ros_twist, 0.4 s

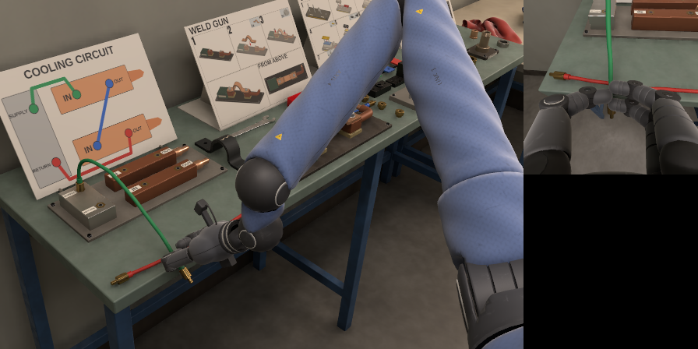R 594 -558 34, 65 -40 -65, -57 -82 -7, 0, tips 0 -9 158, 15 6 159, -15 6 159. Base. Camera 362 337 856, 7 -83 -56, -99 -11 5

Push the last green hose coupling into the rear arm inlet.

twist: {linear: {x: 0.039, y: -0.022, z: 0.001}, angular: {x: 0.00, y: 0.00, z: 0.00}}
gripper: {position: 0.019}
thumb: {thumb_x: 0.000, thumb_y: -0.038, thumb_z: 0.002}
index: {index_x: 0.000, index_y: 0.038, index_z: 0.001}
middle: {middle_x: 0.000, middle_y: 0.038, middle_z: 0.001}
cmd_vel: {linear: {x: 0.000, y: 0.000}, angular: {z: 0.000}}
